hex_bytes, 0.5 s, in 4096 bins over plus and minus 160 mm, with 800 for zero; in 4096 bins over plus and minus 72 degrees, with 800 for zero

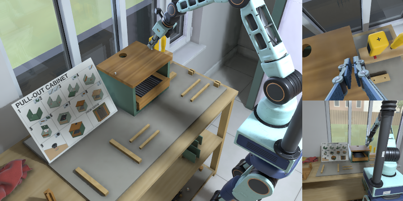R 1 866 1355, -40 86 33, 64 1 77, 7. Base. Camera 1119, 0 68 73, 100 0 0

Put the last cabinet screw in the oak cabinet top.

7BD800874800800800FFF800800800
